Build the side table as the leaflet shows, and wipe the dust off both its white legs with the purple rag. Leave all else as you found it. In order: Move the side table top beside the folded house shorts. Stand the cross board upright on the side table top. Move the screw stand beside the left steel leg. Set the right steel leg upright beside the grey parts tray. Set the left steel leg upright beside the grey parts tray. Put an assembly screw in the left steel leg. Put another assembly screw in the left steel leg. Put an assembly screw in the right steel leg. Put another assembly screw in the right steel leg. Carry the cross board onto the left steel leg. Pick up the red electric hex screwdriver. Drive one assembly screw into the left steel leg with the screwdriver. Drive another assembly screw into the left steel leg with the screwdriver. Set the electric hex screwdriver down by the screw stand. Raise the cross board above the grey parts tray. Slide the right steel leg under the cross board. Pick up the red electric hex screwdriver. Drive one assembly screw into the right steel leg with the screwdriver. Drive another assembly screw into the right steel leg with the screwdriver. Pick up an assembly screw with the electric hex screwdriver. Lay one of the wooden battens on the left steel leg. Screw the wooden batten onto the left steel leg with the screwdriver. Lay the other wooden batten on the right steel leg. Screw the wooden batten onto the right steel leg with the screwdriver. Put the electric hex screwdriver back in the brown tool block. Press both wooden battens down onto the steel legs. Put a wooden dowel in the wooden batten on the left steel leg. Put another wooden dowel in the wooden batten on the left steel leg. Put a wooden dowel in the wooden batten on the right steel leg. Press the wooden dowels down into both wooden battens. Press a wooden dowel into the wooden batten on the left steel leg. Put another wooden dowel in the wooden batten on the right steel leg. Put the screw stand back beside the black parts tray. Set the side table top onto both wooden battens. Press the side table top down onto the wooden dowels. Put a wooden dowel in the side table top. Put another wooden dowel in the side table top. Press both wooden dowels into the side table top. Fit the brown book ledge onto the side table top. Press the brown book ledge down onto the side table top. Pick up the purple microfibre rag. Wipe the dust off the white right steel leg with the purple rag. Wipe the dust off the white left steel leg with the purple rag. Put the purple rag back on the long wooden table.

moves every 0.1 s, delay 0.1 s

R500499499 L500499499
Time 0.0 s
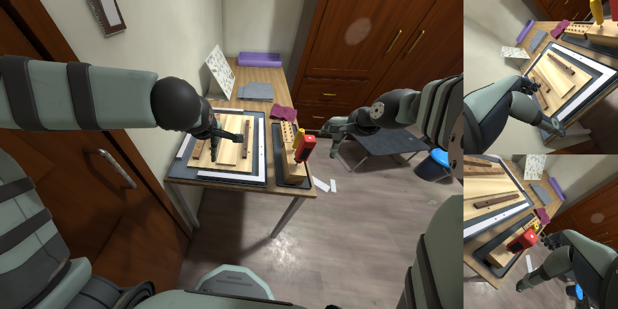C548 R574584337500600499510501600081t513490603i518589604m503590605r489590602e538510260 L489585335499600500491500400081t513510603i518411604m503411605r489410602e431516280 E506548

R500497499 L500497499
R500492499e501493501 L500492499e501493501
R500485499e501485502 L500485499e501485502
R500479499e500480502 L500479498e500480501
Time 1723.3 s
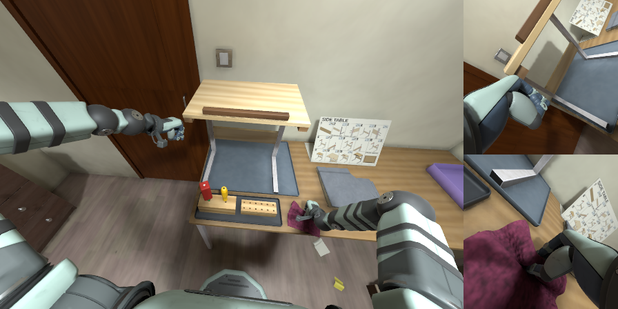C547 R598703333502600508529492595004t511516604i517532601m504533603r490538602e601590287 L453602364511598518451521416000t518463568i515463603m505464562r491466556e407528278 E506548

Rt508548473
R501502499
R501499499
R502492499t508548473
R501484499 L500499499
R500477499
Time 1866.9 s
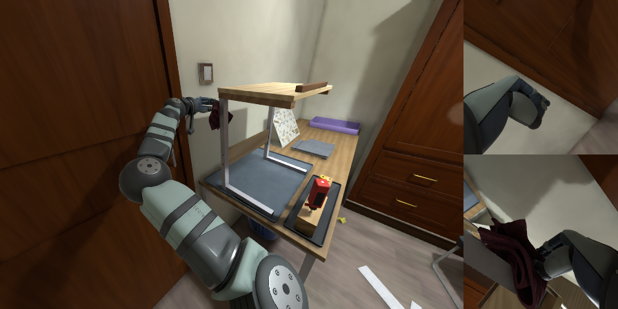C528 R485536423593512535465493593002t514523603i518537604m503537605r489539602e461548313 L361608217485598514568521429000t518463568i515463603m505464562r491466556e432534149 E431529

R504485498501500499500
R503492498
R502507498500500501500
R502522498499500502500
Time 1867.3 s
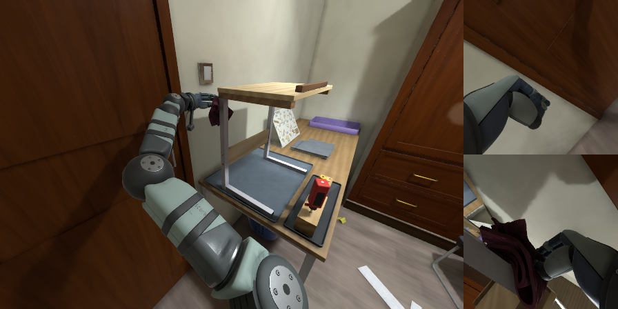C528 R486532423593510535465492593002t514523603i518537604m503537605r489539602e461547314 L361608217485598514568521429000t518463568i515463603m505464562r491466556e432534149 E431529

R502534498498500503500
R503538498498501503500
R503539498498501503500
R503540498498500503500e489518498
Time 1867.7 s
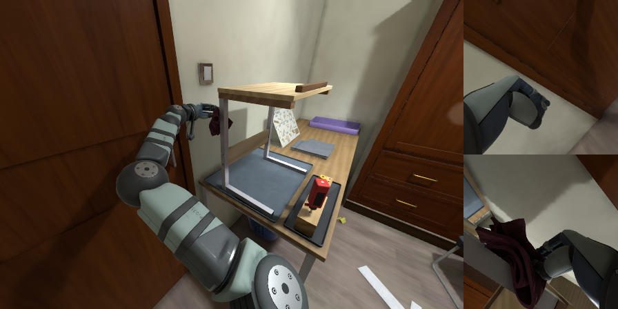C528 R486545423593514535466494594002t514523603i518537604m503537605r489539602e458551312 L361608217485598514568521429000t518463568i515463603m505464562r491466556e432534149 E431529

R503540498498500503500e490518499
R502540498498501503500e493514499
R502540498498501504500e495513500
R503540498498501504500
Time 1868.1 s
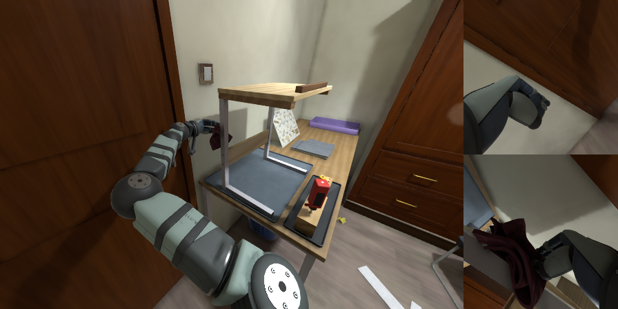C528 R485565423592520534466495594002t515523603i518537604m503537605r489539602e454558311 L361609217485598514568521429000t518463568i515463603m505464562r491466556e432534149 E431529

R503541499497500503500
R503540499497500503500
R503540498497500504500
R502540498497500505500
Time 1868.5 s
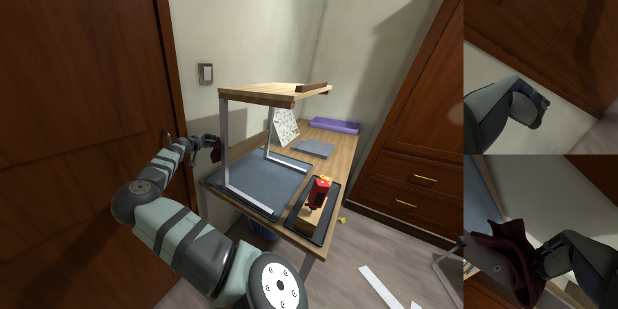C528 R485582423591525533466497594002t515523603i518537604m503537605r489539602e453563311 L361608217485598514568521429000t518463568i515463603m505464562r491466556e432534149 E431529

R503540498496500505500
R503540499496500505500
R502540499496500505500
R502541499496500505500
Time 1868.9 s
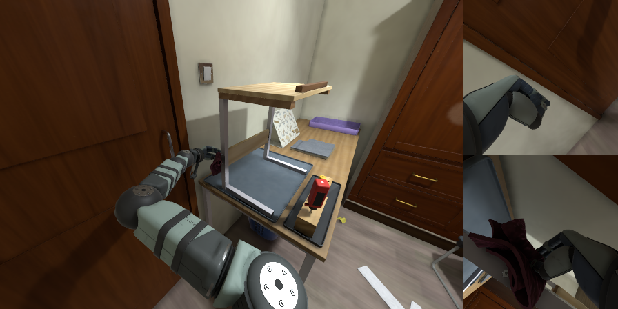C528 R485597422589532532466500594002t515523603i518538604m503537605r489539602e453567313 L361608217485598514568521429000t518463568i515463603m505464562r491466556e432534149 E431529

R502540498496500505500
R502540498495500505500
R502538499496500505500
R503534499497500504500
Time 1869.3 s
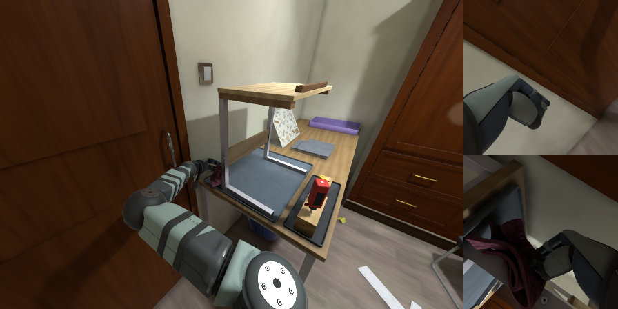C528 R485617422586541530465504594002t515523603i518538604m503537605r489539602e453573317 L361608217485598514568521429000t518463568i515463603m505464562r491466556e432534149 E431529

R502523499497500503500
R502512499
R503505498
R502502498500500501500
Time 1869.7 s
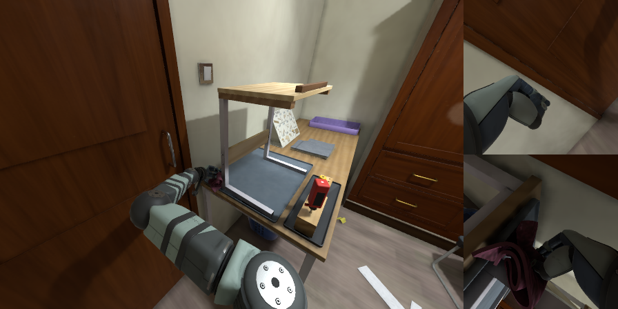C528 R485626422585545529465505594002t515523603i518538604m503537605r489539602e454575318 L361608217485598514568521429000t518463568i515463603m505464562r491466556e432534149 E431529

hold
Ri495473481
hold
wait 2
R500499497500500501500
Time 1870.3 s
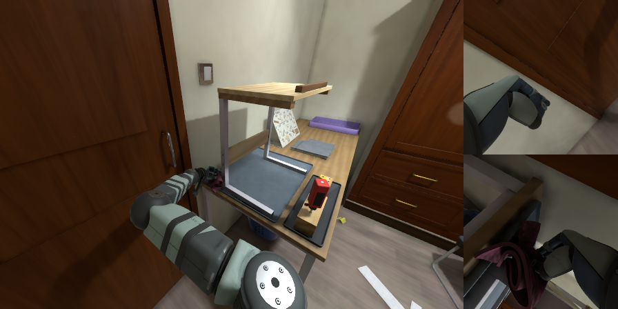C528 R485626422584545529465505593002t515523603i518537604m503537605r489539602e454575318 L361608217485598514568521429000t518463568i515463603m505464562r491466556e432534149 E431529

R496498493499501503500
R487495486498503508500
R481492480498505512500
R482491480499508515500
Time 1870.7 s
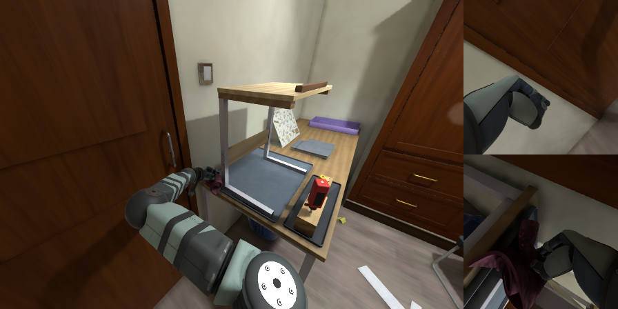C528 R480625418581552526467504594002t515523603i518537604m503537605r489539602e453572316 L361608217485598514568521429000t518463568i515463603m505464562r491466556e432534149 E431529

R488491484500511517500m502486490e502480494
R496491489500514517500
R502491492501515517500
R504491492501515518500
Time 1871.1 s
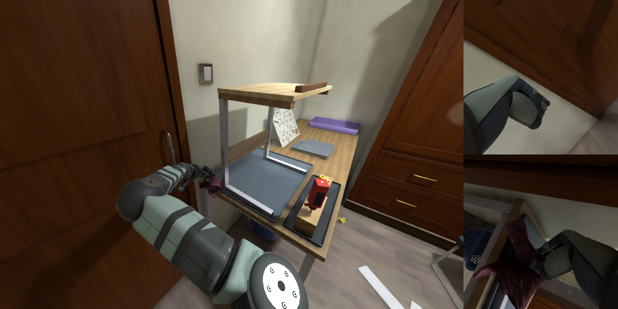C528 R476622411567573511487497599002t514523603i518537604m503537605r489539602e455559314 L361608217485598514568521429000t518463568i515463603m505464562r491466556e432534149 E431529

R505491492501515518500
R505490492501516517500
R505491492501516517500
R505491492502516517500
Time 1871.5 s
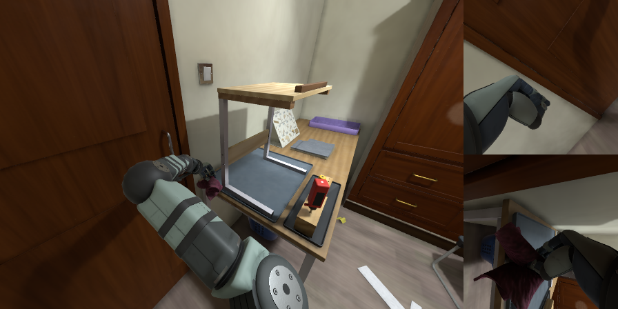C528 R476619407550587500509494599002t514523603i518537604m503537604r489539602e459552315 L361608217485598514568521429000t518463568i515463603m505464562r491466556e432534149 E431529

R505492492502516517500
R506492492501515517500
R506492491501515517500
R505491491501516518500
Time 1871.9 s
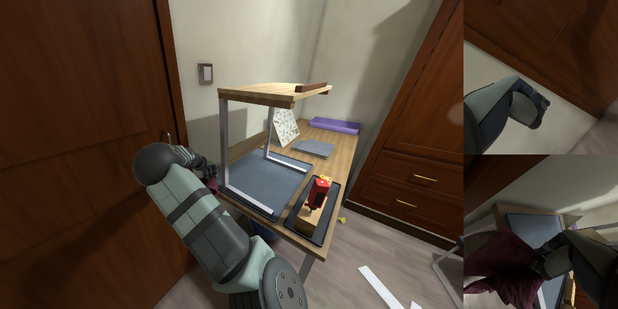C528 R478616403522597494536498593002t513523603i518537604m503537604r489539602e469539316 L361608217485598514568521429000t518463568i515463603m505464562r491466556e432534149 E431529

R505492491501516518500
R505492491502515517500
R505492492502516516500
R502491494502517514500
